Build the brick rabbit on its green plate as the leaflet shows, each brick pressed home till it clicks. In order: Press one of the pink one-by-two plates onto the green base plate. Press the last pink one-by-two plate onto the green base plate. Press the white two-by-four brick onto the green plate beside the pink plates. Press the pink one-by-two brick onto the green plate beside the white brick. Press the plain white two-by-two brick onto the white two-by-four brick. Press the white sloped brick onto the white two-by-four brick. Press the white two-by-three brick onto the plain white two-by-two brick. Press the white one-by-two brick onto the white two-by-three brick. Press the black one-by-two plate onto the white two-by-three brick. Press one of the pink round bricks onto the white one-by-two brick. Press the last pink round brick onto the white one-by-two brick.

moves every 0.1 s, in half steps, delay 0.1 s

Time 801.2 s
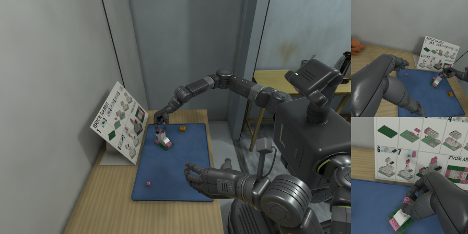C539 R471671436489587452403501525008t517531624i515562625m507545563r490543556l478541551e564635502 L518615335492554584599496511096t515512623i521394624m504394625r487393622l472396602e584648262

R497478472500502500500i500504500m500499508r500498507
R494480443500504500500t499499500l500499502
R488490418499508501500r500501503l500500502e454488452
R485504401499508501500m500500502r500500502e447490440
R484516397499508501500m500500502r500500502e446498432
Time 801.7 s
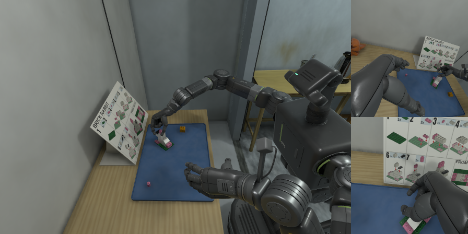C539 R469669422486587452404501529013t516527624i515567625m507543571r490541564l478539557e556633494 L518615335493554584599496511096t515512623i521394624m504394625r487393622l472396602e583649262

R485524395499508501500m500500502l500500502e447504425
R488536395499508501500m500500502r500499501e447508417
R485542395499510501500r500499501
R485544395500510503500l501500501
R485546395500508503500
